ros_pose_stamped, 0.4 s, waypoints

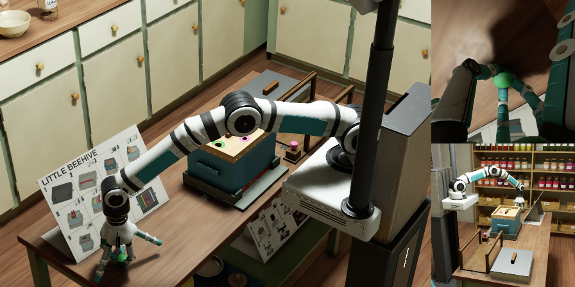R 501 536 17, 0 0 -100, 98 -20 0, 26, tips 0 -22 146, 109 -35 133, 12 17 146, -12 17 146, -112 -36 130. Base. Camera -608 1546 1488, 49 -65 -58, -80 -60 0
pose: {position: {x: 0.5015, y: 0.5363, z: 0.0166}, orientation: {x: 0.774, y: 0.633, z: -0.001, w: 0.001}}
gripper: {position: 0.0262}
thumb: {thumb_x: 0.0000, thumb_y: -0.0215, thumb_z: 0.1461}
index: {index_x: 0.1090, index_y: -0.0354, index_z: 0.1327}
middle: {middle_x: 0.0123, middle_y: 0.0172, middle_z: 0.1464}
ring: {ring_x: -0.0120, ring_y: 0.0168, ring_z: 0.1459}
little: {little_x: -0.1123, little_y: -0.0364, little_z: 0.1298}
base: {forward: 0.0000, left: 0.0000, turn_left: 0.000}

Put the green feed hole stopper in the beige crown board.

pose: {position: {x: 0.5019, y: 0.5353, z: 0.0368}, orientation: {x: 0.774, y: 0.633, z: 0.000, w: 0.001}}
gripper: {position: 0.0103}
thumb: {thumb_x: 0.0000, thumb_y: -0.0058, thumb_z: 0.1376}
index: {index_x: 0.1009, index_y: -0.0327, index_z: 0.1393}
middle: {middle_x: 0.0038, middle_y: 0.0049, middle_z: 0.1392}
ring: {ring_x: -0.0039, ring_y: 0.0054, ring_z: 0.1395}
little: {little_x: -0.1016, little_y: -0.0333, little_z: 0.1389}
base: {forward: 0.0000, left: -0.0001, turn_left: 0.000}
